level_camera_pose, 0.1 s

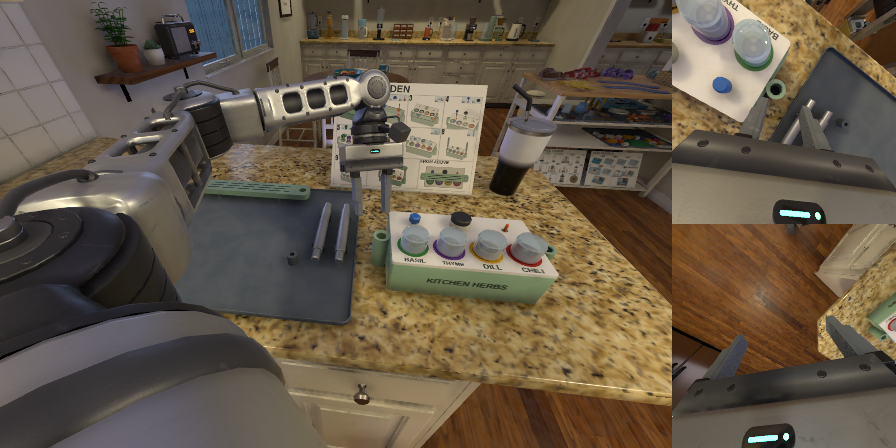R 466 96 -79, 0 100 0, -69 0 72, 110. L 72 307 416, 7 90 -43, -97 -4 -23, 45. Base. Head 46 40. Camera 436, 0 64 77, 100 0 0
R617524230500600500431500572110 L518577354507590457403496477045 B500500500 E500500

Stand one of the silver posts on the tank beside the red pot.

L513580359501587450400497492042
